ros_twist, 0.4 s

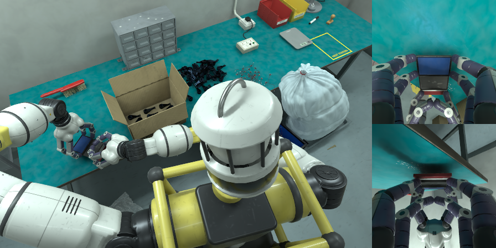R 560 522 78, 47 68 -56, -82 57 0, 75, tips 29 -51 234, 29 50 235, -29 12 224, -29 -12 224. L 627 618 59, 0 0 -100, 82 -57 0, 103, tips 29 64 234, 29 -65 234, -29 -64 234, -29 64 234. Camera -128 180 1252, 52 -12 -84, -23 -97 -1

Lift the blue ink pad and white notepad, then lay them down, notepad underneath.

right_twist: {linear: {x: 0.001, y: 0.000, z: -0.051}, angular: {x: -0.03, y: 0.02, z: -0.02}}
right_gripper: {position: 0.060}
right_thumb: {thumb_x: 0.000, thumb_y: 0.000, thumb_z: 0.000}
right_index: {index_x: 0.000, index_y: 0.000, index_z: 0.000}
right_middle: {middle_x: 0.000, middle_y: 0.000, middle_z: 0.000}
right_ring: {ring_x: 0.000, ring_y: 0.000, ring_z: 0.000}
left_twist: {linear: {x: 0.001, y: -0.001, z: -0.051}, angular: {x: 0.00, y: 0.00, z: 0.00}}
left_gripper: {position: 0.088}
left_thumb: {thumb_x: 0.000, thumb_y: 0.000, thumb_z: 0.000}
left_index: {index_x: 0.000, index_y: 0.000, index_z: 0.000}
left_middle: {middle_x: 0.000, middle_y: 0.000, middle_z: 0.000}
left_ring: {ring_x: 0.000, ring_y: 0.000, ring_z: 0.000}
